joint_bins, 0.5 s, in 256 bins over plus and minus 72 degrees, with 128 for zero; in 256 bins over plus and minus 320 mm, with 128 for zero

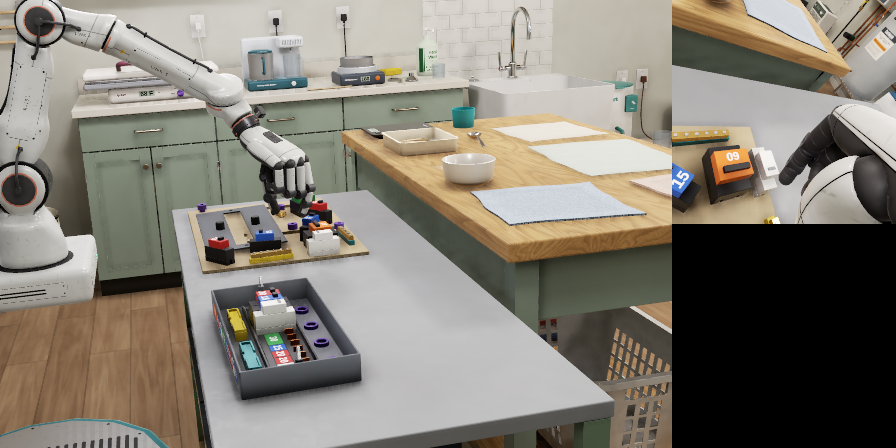R joints 1 8 114 -55 41 63, 634 -83 116, 2 -1 -100, 74 -67 2, 31, tips 21 30 177, 21 103 178, 9 61 105, -14 57 94, -30 56 84. Torso joints 405. Base. Camera 334 -1938 605, 21 94 -27, 97 -23 -5

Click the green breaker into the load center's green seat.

98 152 95 115 179 153 57 128 128 128 128 128 128 128 128 128 128 128 128 128 128 128 128 128 128 128
